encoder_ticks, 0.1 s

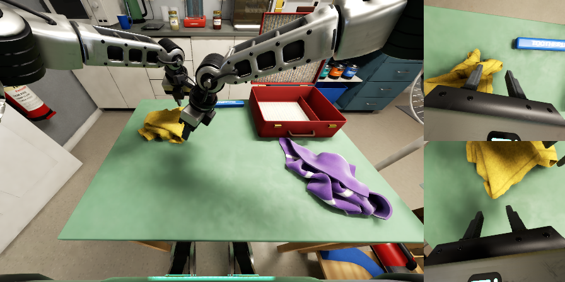R joints 112 9 -118 94 -72 44 12, 448 70 82, 14 35 -93, 90 -43 -2, 50. L joints 105 16 -121 67 -78 57 40, 615 102 73, 32 -5 -95, -14 -99 0, 50. Torso joints 332. Base. Head 0 49. Camera 118 0 403, 66 0 -75, 0 -100 0
3320,2153,700,3116,1230,2546,2188,50,3242,2230,668,2810,1164,2694,2508,50,332,0,0,2048,2047,2601

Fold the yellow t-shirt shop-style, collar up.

3271,2125,722,3057,1239,2539,2089,50,3225,2214,676,2776,1173,2698,2480,50,331,0,0,2048,2048,2601
